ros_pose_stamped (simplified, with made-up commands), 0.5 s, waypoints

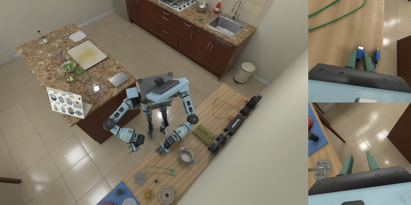R 443 -398 150, 8 -63 -77, -99 -12 -1, 40. L 525 -104 20, 23 -53 -81, -92 -40 0, 20. Base. Camera 872 -238 1643, -51 12 -85, 26 97 -2
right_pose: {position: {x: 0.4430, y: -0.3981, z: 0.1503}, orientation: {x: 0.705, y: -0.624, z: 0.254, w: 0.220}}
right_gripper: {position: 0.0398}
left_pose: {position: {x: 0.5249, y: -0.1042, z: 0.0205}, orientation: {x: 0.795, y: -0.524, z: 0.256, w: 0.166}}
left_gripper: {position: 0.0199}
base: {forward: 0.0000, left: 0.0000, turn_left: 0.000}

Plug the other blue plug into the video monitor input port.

right_pose: {position: {x: 0.4472, y: -0.3698, z: 0.1455}, orientation: {x: 0.719, y: -0.609, z: 0.258, w: 0.214}}
left_pose: {position: {x: 0.5083, y: -0.0476, z: 0.0885}, orientation: {x: 0.808, y: -0.503, z: 0.262, w: 0.158}}
left_gripper: {position: 0.0000}
base: {forward: 0.0000, left: 0.0001, turn_left: 0.000}
